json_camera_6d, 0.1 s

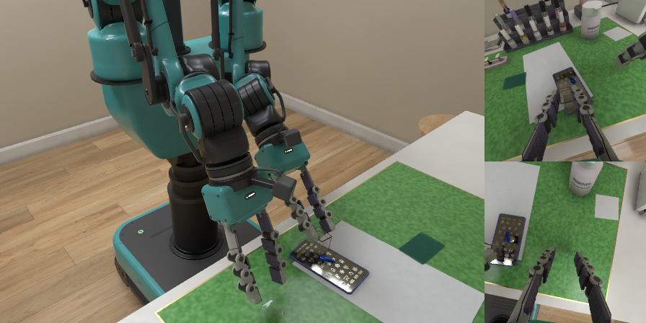R 32 171 585, 27 93 24, -73 36 -58, 40. L 130 111 700, 43 88 -21, -84 30 -46, 24. Camera 513, 0 -85 -53
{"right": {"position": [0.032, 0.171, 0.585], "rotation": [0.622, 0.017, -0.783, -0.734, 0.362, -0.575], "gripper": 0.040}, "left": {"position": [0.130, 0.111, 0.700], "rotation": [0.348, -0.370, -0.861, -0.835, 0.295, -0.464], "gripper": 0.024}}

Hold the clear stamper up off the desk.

{"right": {"position": [0.031, 0.171, 0.585], "rotation": [0.622, 0.017, -0.783, -0.734, 0.362, -0.575], "gripper": 0.040}, "left": {"position": [0.130, 0.111, 0.701], "rotation": [0.349, -0.371, -0.861, -0.835, 0.295, -0.465], "gripper": 0.039}}
